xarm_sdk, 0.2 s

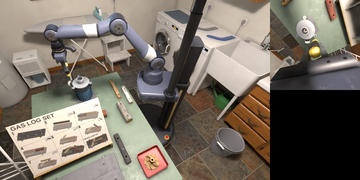R 635 151 1135, 0 0 -100, -27 96 0, 31. Base. Camera 197 848 1724, 0 -68 -74, -100 -4 5
arm.set_servo_cartesian([635.0, 151.4, 1135.2, 179.9, -0.1, -164.4])
arm.set_gripper_position(241)
base.move(0.0, 0.0, 0.0)

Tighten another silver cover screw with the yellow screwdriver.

arm.set_servo_cartesian([636.1, 148.6, 1135.1, 179.8, 0.2, -135.0])
arm.set_gripper_position(167)
